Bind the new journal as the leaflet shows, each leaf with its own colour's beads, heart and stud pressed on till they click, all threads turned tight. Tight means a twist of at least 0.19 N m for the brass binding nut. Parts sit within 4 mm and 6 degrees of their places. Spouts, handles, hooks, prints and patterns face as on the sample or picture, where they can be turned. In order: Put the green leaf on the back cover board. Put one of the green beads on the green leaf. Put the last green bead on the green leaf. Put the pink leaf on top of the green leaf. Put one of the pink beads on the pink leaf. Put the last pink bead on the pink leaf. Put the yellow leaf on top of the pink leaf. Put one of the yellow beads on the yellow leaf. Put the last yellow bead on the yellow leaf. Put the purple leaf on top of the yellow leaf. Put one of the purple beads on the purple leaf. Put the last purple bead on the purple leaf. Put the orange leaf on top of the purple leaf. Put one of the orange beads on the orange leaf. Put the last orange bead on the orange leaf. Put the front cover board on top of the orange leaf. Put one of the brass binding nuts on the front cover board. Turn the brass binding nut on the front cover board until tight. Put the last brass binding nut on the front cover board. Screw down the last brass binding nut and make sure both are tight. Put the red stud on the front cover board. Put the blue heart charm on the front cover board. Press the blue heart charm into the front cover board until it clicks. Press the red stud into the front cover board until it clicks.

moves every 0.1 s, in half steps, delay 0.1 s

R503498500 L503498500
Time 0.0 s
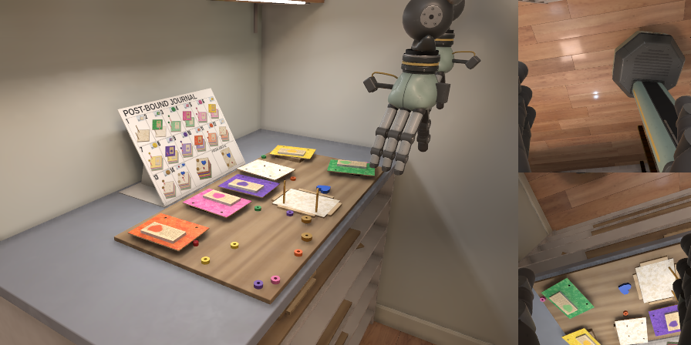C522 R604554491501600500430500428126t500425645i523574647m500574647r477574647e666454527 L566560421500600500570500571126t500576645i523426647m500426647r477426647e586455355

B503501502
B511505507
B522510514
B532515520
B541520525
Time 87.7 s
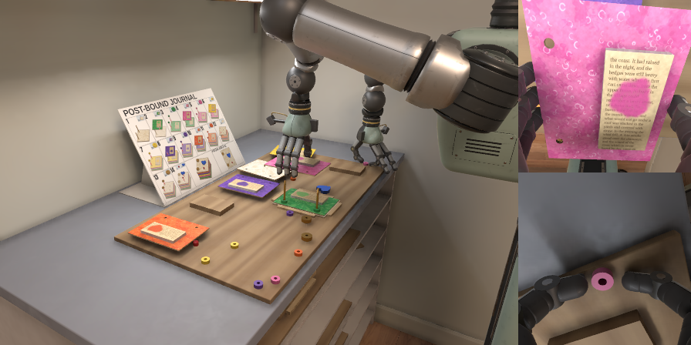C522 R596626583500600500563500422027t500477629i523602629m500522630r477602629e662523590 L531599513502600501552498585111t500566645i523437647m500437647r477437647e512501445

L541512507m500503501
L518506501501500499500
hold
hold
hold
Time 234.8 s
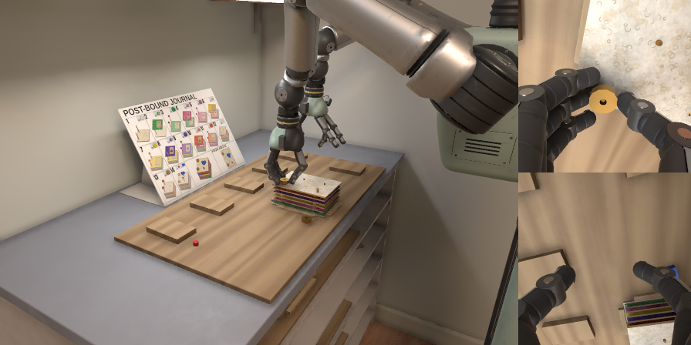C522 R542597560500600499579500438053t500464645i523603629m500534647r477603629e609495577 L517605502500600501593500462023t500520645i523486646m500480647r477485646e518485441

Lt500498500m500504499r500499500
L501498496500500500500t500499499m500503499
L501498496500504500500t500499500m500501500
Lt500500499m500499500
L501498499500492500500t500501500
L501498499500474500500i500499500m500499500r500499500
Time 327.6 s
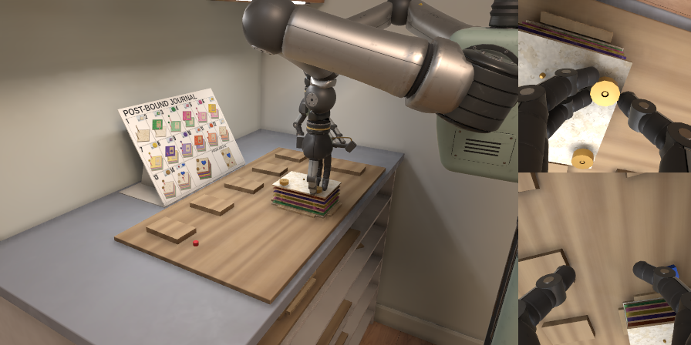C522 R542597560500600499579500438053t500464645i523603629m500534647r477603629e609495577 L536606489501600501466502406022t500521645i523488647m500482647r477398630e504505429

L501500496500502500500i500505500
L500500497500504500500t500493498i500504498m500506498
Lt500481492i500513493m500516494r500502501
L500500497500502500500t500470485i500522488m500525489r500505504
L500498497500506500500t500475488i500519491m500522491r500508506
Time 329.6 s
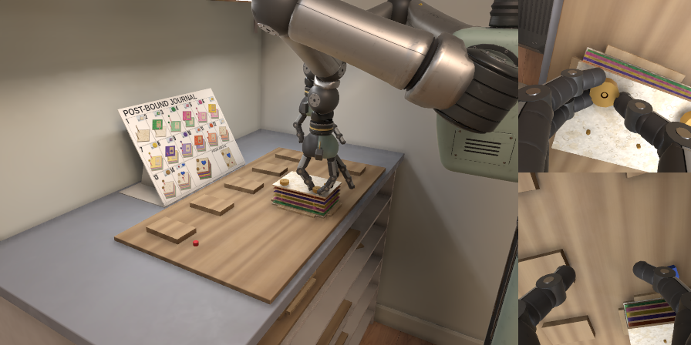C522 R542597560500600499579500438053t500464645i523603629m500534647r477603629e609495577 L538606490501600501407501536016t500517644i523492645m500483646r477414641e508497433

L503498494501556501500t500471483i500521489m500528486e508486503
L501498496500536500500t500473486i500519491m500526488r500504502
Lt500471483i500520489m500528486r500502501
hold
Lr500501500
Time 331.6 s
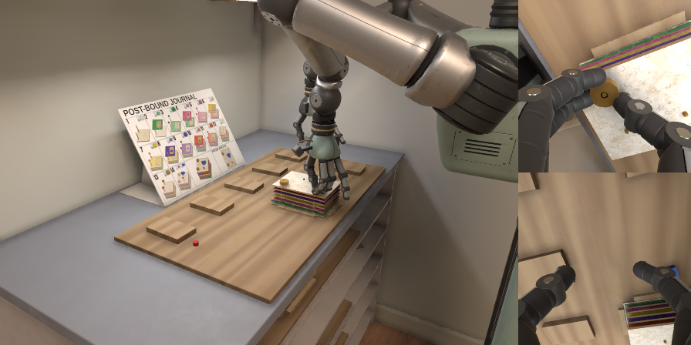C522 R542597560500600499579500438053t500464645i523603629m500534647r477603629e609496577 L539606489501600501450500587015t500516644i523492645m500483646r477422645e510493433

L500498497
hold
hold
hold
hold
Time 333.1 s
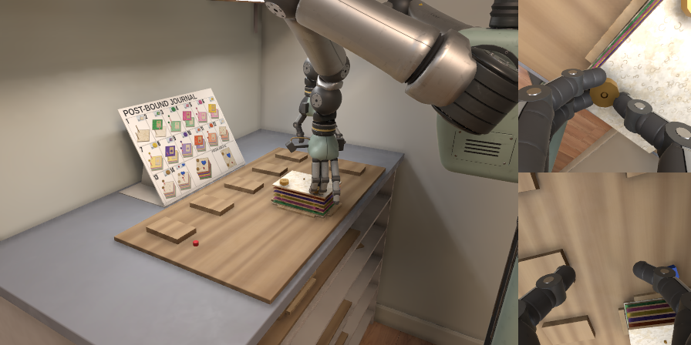C522 R542597560500600499579500438053t500464645i523603629m500534647r477603629e609496577 L540606488501600501498499600015t500516644i523492645m500484646r477422645e512490434

L499498493501554499500
L499498493500552500500
L499498496501534501500
hold
hold
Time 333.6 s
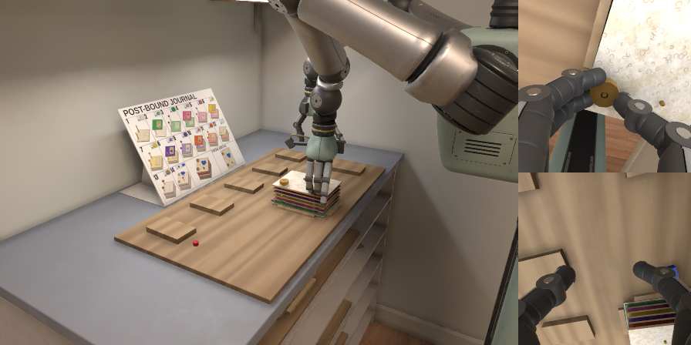C522 R542597560500600499579500438053t500464645i523603629m500534647r477603629e609496577 L539606488502600501532498595015t500516644i523492645m500484646r477422645e512489434

hold
L500498497500522500500
L499498496500546500500e508488503
L499498496501556501500
L499498496501552501500i500519491
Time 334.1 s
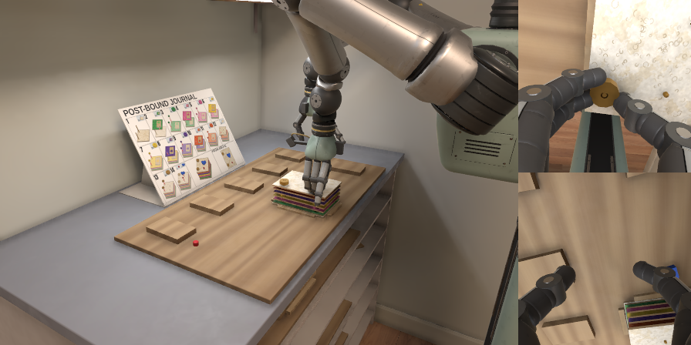C522 R542597560500600499579500438053t500464645i523603629m500534647r477603629e609496577 L539606487501600501561498579015t500516644i523492645m500484646r477422645e514487434

L499498496500532500500
hold
hold
hold
hold
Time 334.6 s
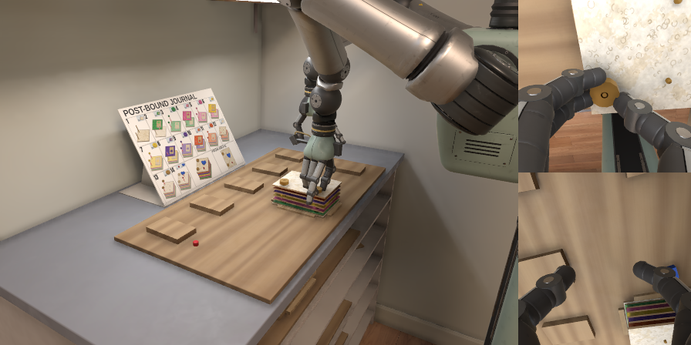C522 R542597560500600499579500438053t500464645i523603629m500534647r477603629e609496577 L539606487501600501568499574015t500516644i523492645m500484646r477422645e514486434

hold
L497498497500524500500
L496498496500548500500
L496498496503556500500
L496498496503552500500e507488501
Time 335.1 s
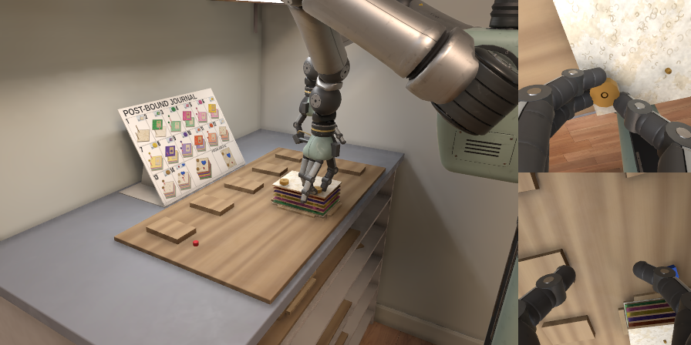C522 R542597560500600499579500438053t500464645i523603629m500534647r477603629e609496577 L539606487502600501587498549015t500517644i523492645m500484646r477422645e515485434

L497498497500532500500
L499498499500514500500
hold
hold
L497498497500524500500
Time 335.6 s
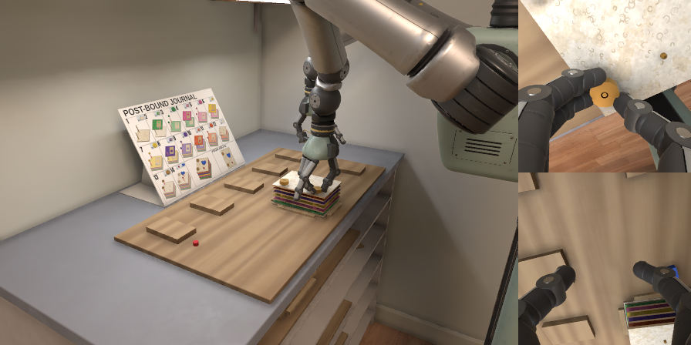C522 R542597560500600499579500438053t500464645i523603629m500534647r477603629e608495577 L539606487502600501592498539015t500517644i523492645m500484646r477422645e516483435

L497498497500542500500
L497498497501532501500
L499498499
L499498499501504499500
hold
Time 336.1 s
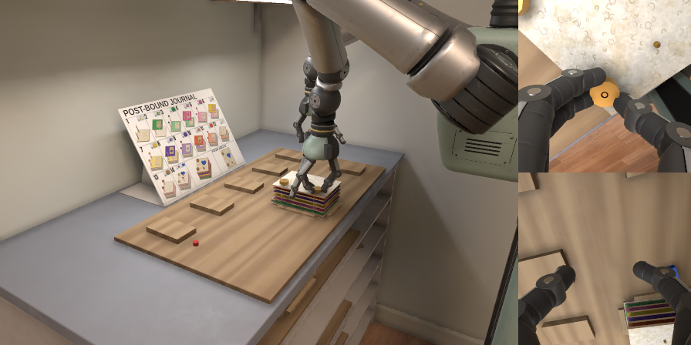C522 R542597560500600499579500438053t500464645i523603629m500534647r477603629e609495577 L538606486501600501598498520015t500517644i523492646m500484646r477422645e517482435

hold
hold
L499498499500524500500
L496498499500544500500
L497498500500534500500
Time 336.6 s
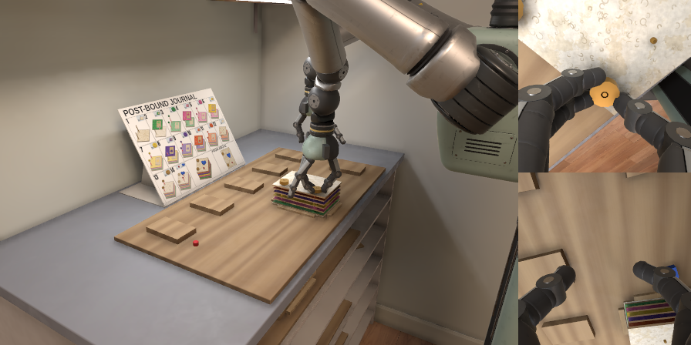C522 R542597560500600499579500438053t500464645i523603629m500534647r477603629e609495577 L538606486502600501600498504015t500517644i523492646m500484646r477422645e517482435

L499498499
hold
hold
L499498499501524501500
L496498499501544501500
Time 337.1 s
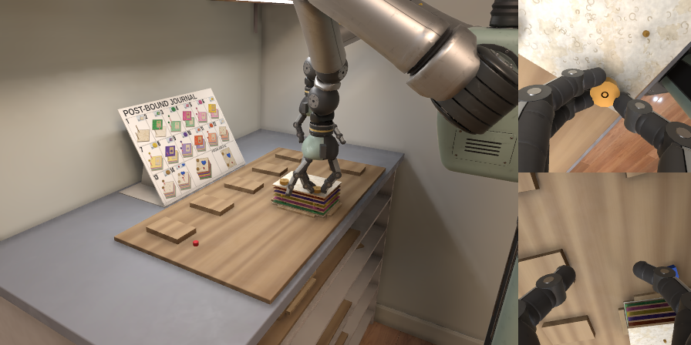C522 R542597560500600499579500438053t500464645i523603629m500534647r477603629e609495577 L538606487501600501599499488014t500517644i523492646m500484646r477422645e518481435

L497498500500534500500
L499498499
hold
hold
hold
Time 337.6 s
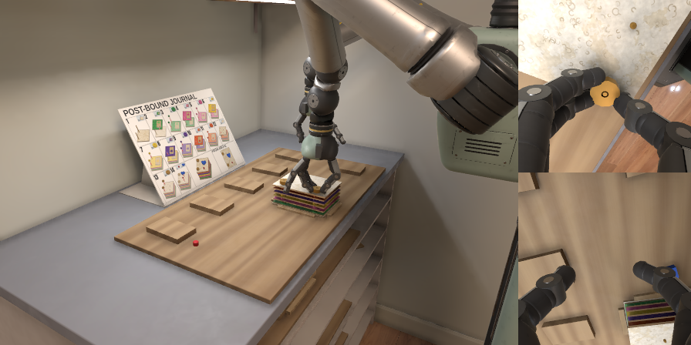C522 R542597560500600499579500438053t500464645i523603629m500534647r477603629e609495577 L537606487502600501598499479014t500517644i523491646m500485646r477422645e518481436

hold
hold
L500498497500492500500t500473486i500518491m500525487
L501498499500484500500t500487495i500509497m500512496e500500500
L501498499500482500500t500501500i500500501m500500501
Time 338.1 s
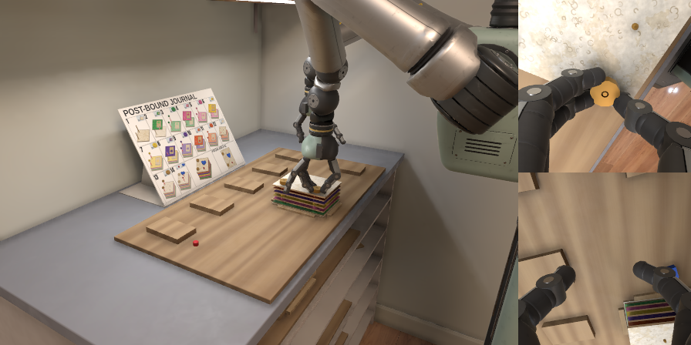C522 R542597560500600499579500438053t500464645i523603629m500534647r477603629e609495577 L538606487501600501599499486016t500518644i523491646m500484646r477422645e518481436

L500498497500486500500i500499500m500499500
L500498497501490499500
L500498497500494500500t500499499i500499499m500499499
L500498497500494500500t500500499i500497499m500498499
Lt500504499i500492500m500494500r500495498
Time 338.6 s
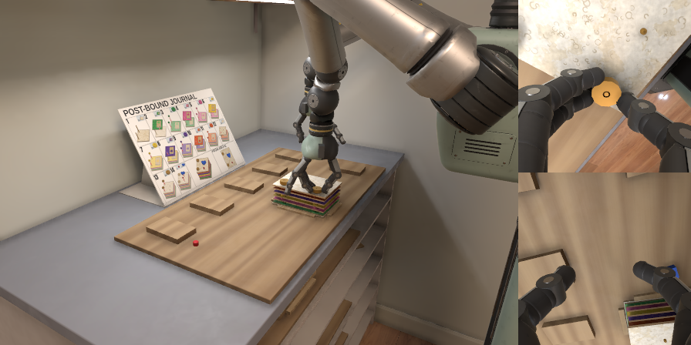C522 R542597560500600499579500438053t500464645i523603629m500534647r477603629e609495577 L538606487502600501600498494021t500521644i523490645m500482646r477422645e518481435

Lt500508500i500484501m500493501r500487493
L503498497500498500500t500509501i500481501r500486492
Lt500506501i500490501r500487492
Lt500501500i500498500m500499500r500488492
L501496499t500498500r500490493
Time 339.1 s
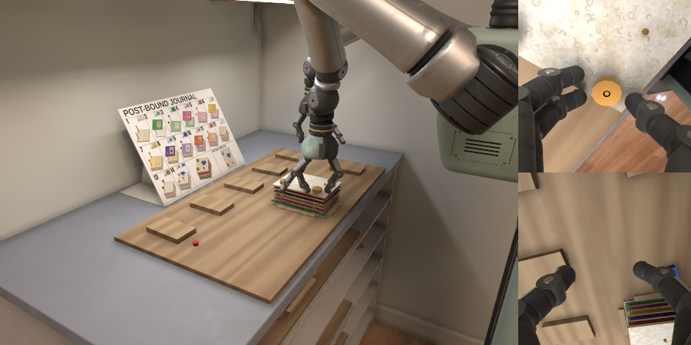C522 R542597560500600499579500438053t500464645i523603629m500534647r477603629e609495577 L538606487502600501600498495035t500528645i523474647m500476647r477405635e518481435

L501480499r500493494
L499464499
L494466503500498500500r500498498
L486476508500492500500
L473488518500482500500r500497498
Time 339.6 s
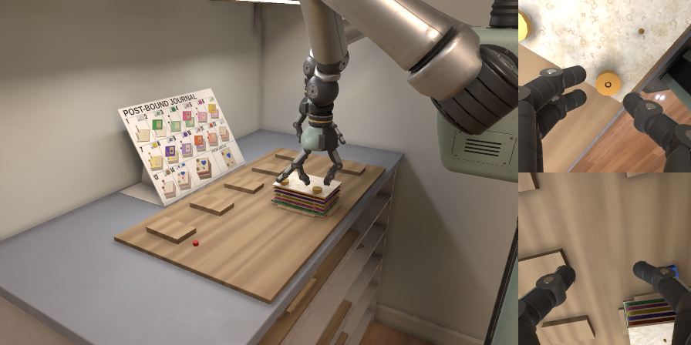C522 R542597560500600499579500438053t500464645i523603629m500534647r477603629e609495577 L535599488502600501600498499033t500526645i523475646m500476647r477400632e519478432

L462496527500472500500r500496496
L455502534501466501500r500497497
L450502538501462501500e482536513
L449502537499462501500e482538515
L453502532499466501500
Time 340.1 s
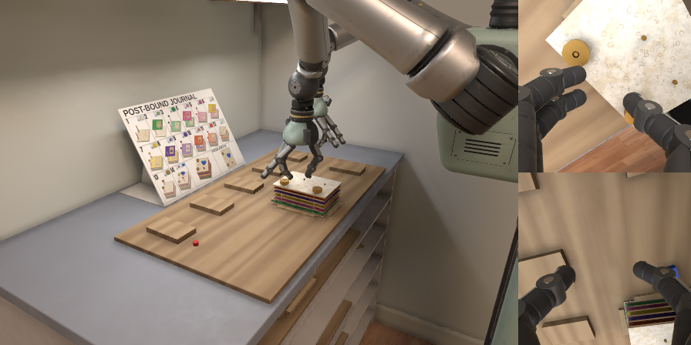C522 R542597560500600499579500438053t500464645i523603629m500534647r477603629e609496577 L523600497501600501596499529033t500526645i523475646m500476647r477397629e516484435

L465502527500474500500
L477500517501482501500
L489500506
L497498500
L501498499500500500500
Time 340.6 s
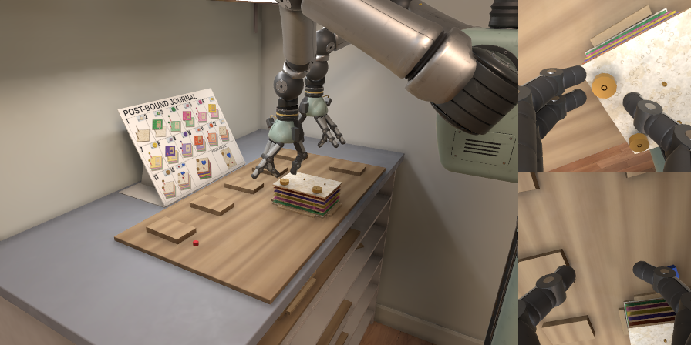C522 R542597560500600499579500438053t500464645i523603629m500534647r477603629e609496577 L517600502501600501591499542033t500526645i523475646m500476647r477397629e515487437

hold
L500498497500492500500
L500498497500456500500
L503498497500416500500
L503500497500398500500
L500500497501396501500
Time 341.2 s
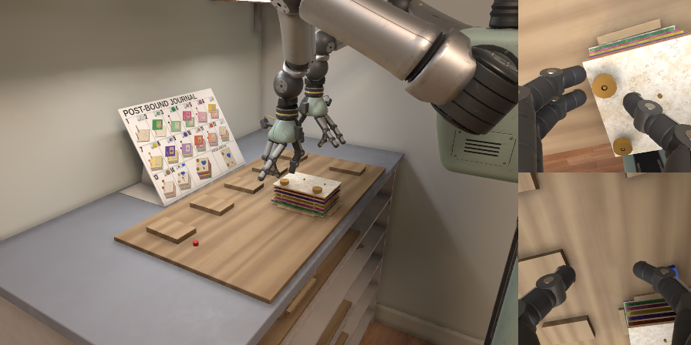C522 R542597560500600499579500438053t500464645i523603629m500534647r477603629e609496577 L517600502501600500557499582033t500526645i523475646m500476647r477397629e512491436

L500500497501394501500e484526496
L503498497500394500500
L503498497500392500500
L501498499500394500500
L501498499500392500500e490524499
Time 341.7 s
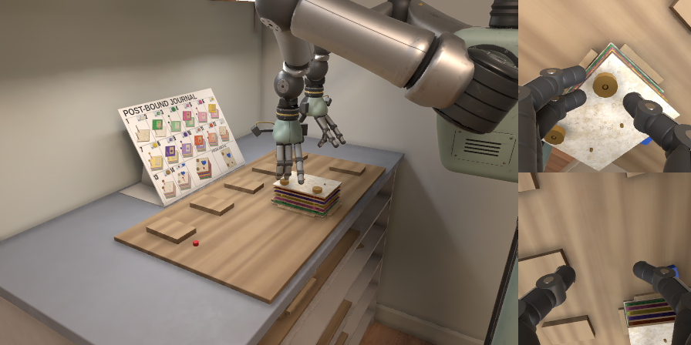C522 R542597560500600499579500438053t500464645i523603629m500534647r477603629e609495577 L517600502501600501462500592033t500526645i523475646m500476647r477397629e508498434

L501500496500394500500
L500500497500394500500
L501498499500394500500e494518503
L501498499500394500500e501500504
L501498499500394500500
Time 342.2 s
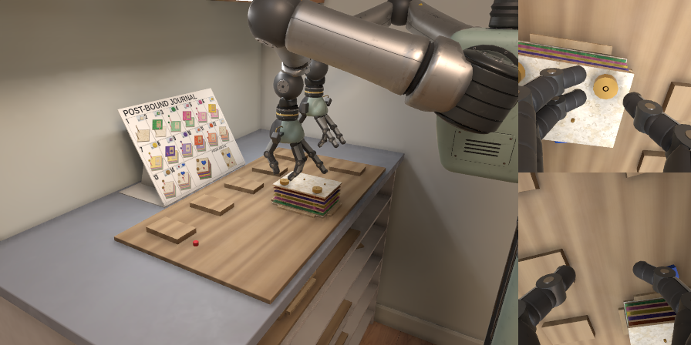C522 R542597560500600499579500438053t500464645i523603629m500534647r477603629e609495577 L517600502501600500404501527033t500526645i523475646m500476647r477397629e506502433

L503498497500394500500e501498501
L501500496500394500500e501498501
L501498499500394500500e500504503
L501498499500394500500e500502503
L500498497500394500500
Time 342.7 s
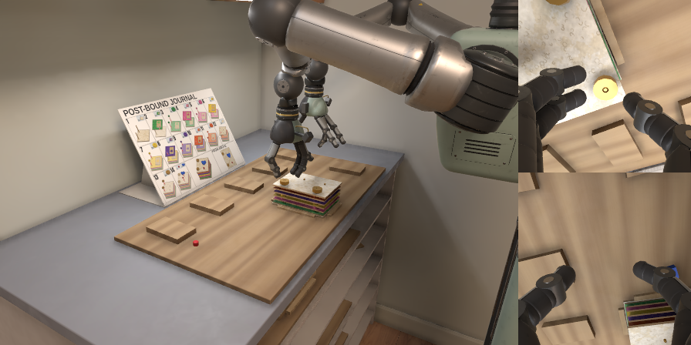C522 R542597560500600499579500438053t500464645i523603629m500534647r477603629e609495577 L517600502501600500425501434033t500526645i523475646m500476647r477397629e506502433

L501498496500392500500e501498501
L501500496500394500500e503496503
L501498499500394500500e503498506
L501500499500394500500e500502503
L501500499500402500500
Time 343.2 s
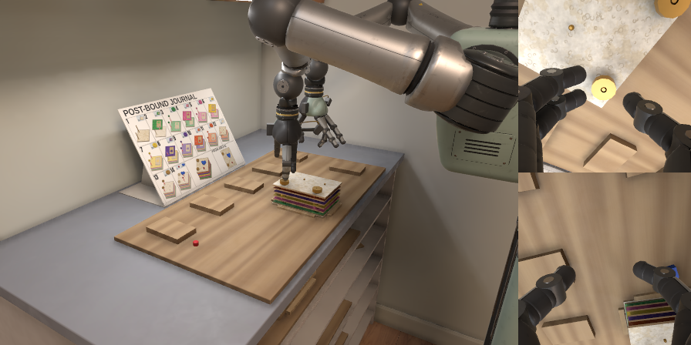C522 R542597560500600499579500438053t500464645i523603629m500534647r477603629e609495577 L517600502501600500516500401033t500526645i523475646m500476647r477397629e506502433

L501504499500440500500
L500508497501480501500
L500512497
L503512497500500500500
L501512499
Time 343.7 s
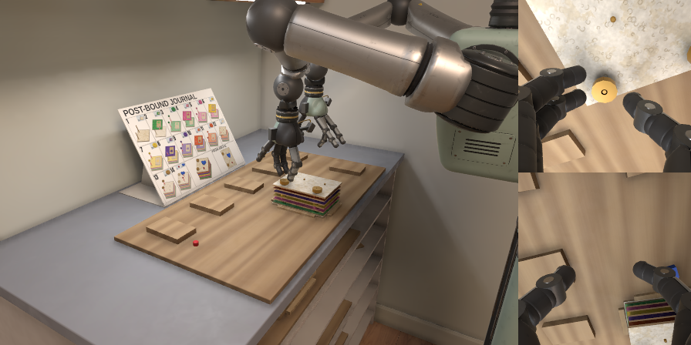C522 R542597560500600499579500438053t500464645i523603629m500534647r477603629e609495577 L517603502501600501551500414033t500526645i523475646m500476647r477397629e505505433

L501512499
L500512497
L500510497
L501506499
hold
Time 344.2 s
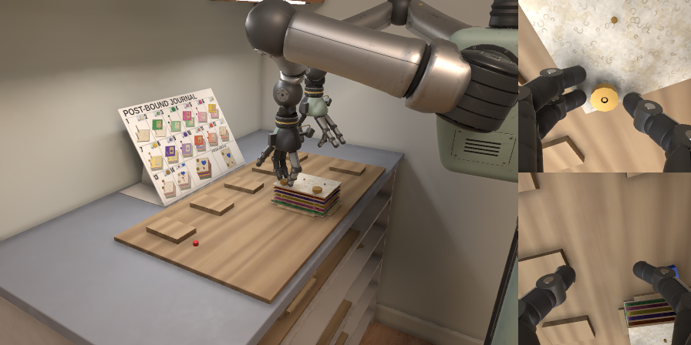C522 R542597560500600499579500438053t500464645i523603629m500534647r477603629e609495577 L517606502501600500551500414033t500526645i523475646m500476647r477397629e505507434

hold
hold
L496498493t500497500i500503500m500504500
L490498490500502500500t500496500i500505500m500505500
L492498491500504500500t500496500m500505500
Lt500496500i500505500m500505500
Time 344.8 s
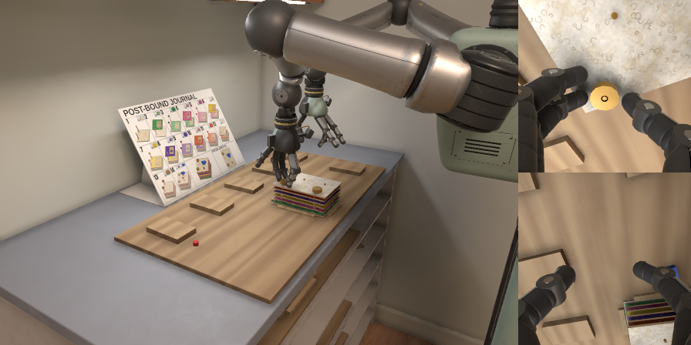C522 R542597560500600499579500438053t500464645i523603629m500534647r477603629e609495577 L515606501501600500550500413026t500523645i523479646m500480647r477397629e505507433

L500498497500502500500t500496500i500505500m500505500
L503498497500502500500t500496500i500505500m500501500
L503498497500502500500t500498500i500505500
L501498499500504500500t500501500i500505500
L500500497i500505500
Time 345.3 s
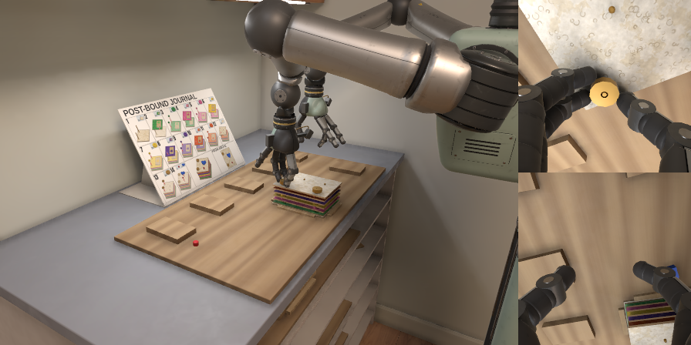C522 R542597560500600499579500438053t500464645i523603629m500534647r477603629e609495577 L515606501501600500548500412022t500520645i523485647m500480647r477397629e505507433

Li500505500e503494503
L503500497500502500500i500505500
L503498497500504500500t500494498i500504498m500505498r500501501
Lt500486495i500510495m500512496r500505505
L500500497501502501500t500484494i500511494m500513495r500506505
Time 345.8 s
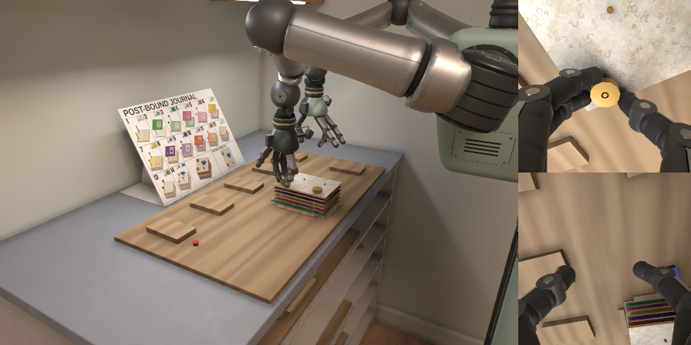C522 R542597560500600499579500438053t500464645i523603629m500534647r477603629e609495577 L515606501501600500546500411021t500521644i523489646m500482646r477398629e505506433

L500498497501504501500t500482493i500513494m500515495r500506505
Lt500479491i500514493m500517493r500506505
L501498499500504500500t500478490i500515493m500518493r500506505
L501498499500504500500i500516493m500519493r500507505
hold
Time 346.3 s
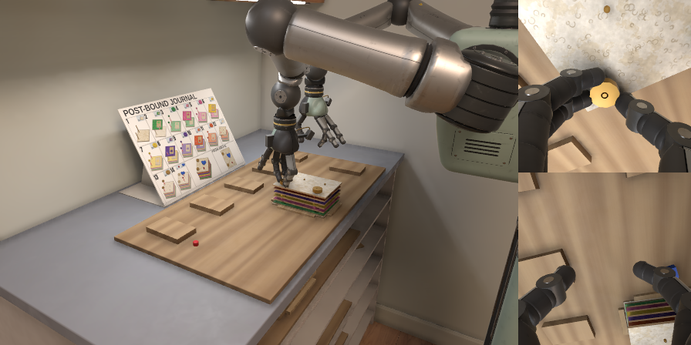C522 R542597560500600499579500438053t500464645i523603629m500534647r477603629e609495577 L515606501501600501543500410018t500518644i523491645m500482646r477408638e505506433

hold
Li500515493r500504503
L501498499500502500500m500519492r500505503
L501498499500520500500r500503502
L500498500500542500500r500500499
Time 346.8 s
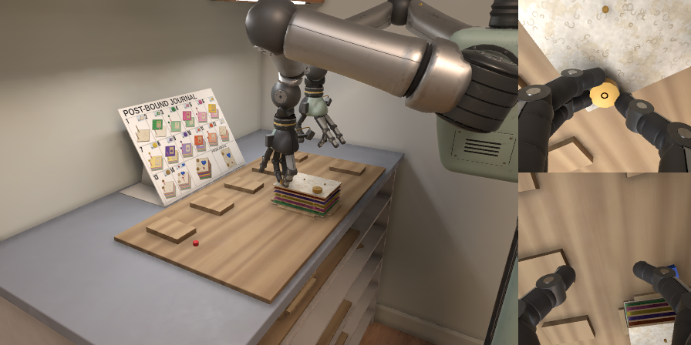C522 R542597560500600499579500438053t500464645i523603629m500534647r477603629e609495577 L515606501501600501540500408018t500518644i523491645m500483646r477414642e505506433

L500498500500552500500r500501500
L501498501500554500500t500476488i500518491m500521491
L503498500500538500500t500473486i500521489m500522490r500505502
Lt500470483i500524487m500524489r500505502
L504498496m500523489r500505502
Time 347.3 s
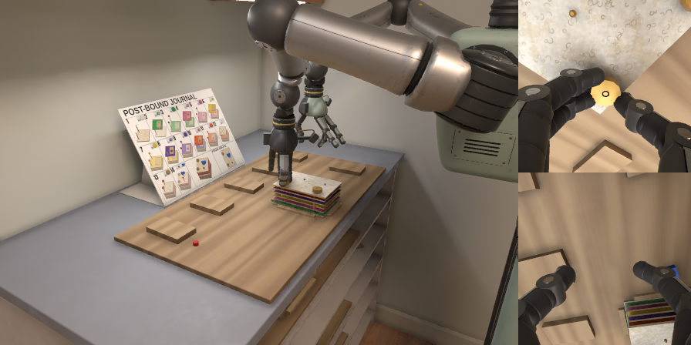C522 R542597560500600499579500438053t500464645i523603629m500534647r477603629e609495577 L515606502500600501503501400014t500517644i523491646m500485645r477419643e506504434

Lr500504502
Lt500471484
Lt500479490i500517492m500517493r500501501
L504498496499492499500t500494497i500505498m500505498r500499499
L504498496499484499500t500501500i500499500m500499500r500498499
